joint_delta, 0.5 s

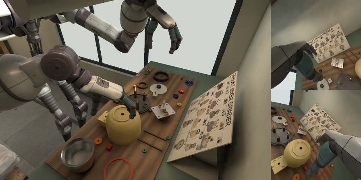R joints 77 51 -54 104 65 -69 16, 748 -213 214, -1 1 -100, 87 50 -1, 119, tips 21 -14 152, 30 130 154, 6 130 155. L joints 75 15 -26 100 21 -112 32, 797 110 359, 0 0 -100, -100 -7 0, 83, tips 22 -6 153, 33 -109 155, 9 -109 154. Torso joints 517. Base. Camera 1026 -508 629, -40 67 -62, 87 50 -2

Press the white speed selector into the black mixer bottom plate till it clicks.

R486498496493490518489500t500500500i500500500 L383538498550446548549465t500481500i500515500m500516500 B500500500
